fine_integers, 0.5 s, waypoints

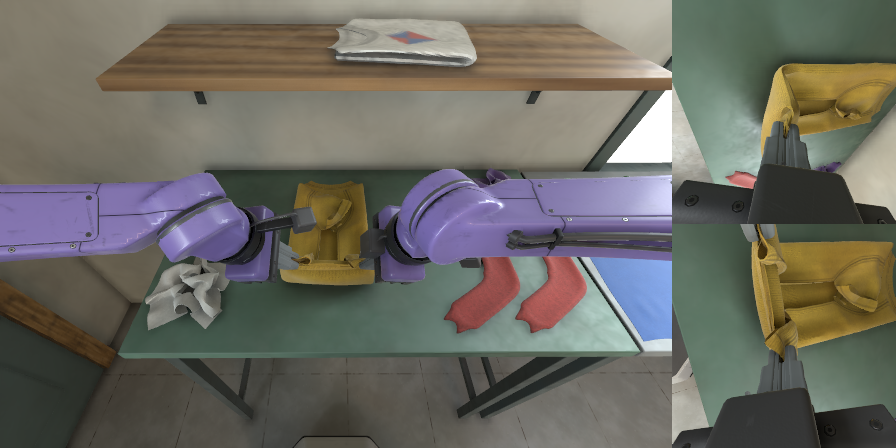R 406 -55 117, 37 27 -89, 92 0 38, 4. L 407 78 115, 36 -31 -88, 92 -2 38, 3. Base. Head 0 48. Camera 129 0 513, 67 0 -74, 0 -100 0
40559,-5512,11681,20483,21549,7137,368,40700,7836,11492,19436,17946,726,347,0,0,0,-4,8366

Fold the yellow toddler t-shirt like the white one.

41399,-5538,12226,20198,21345,7458,0,41492,7822,12025,19314,17743,1036,0,1,1,-3,-2,8364
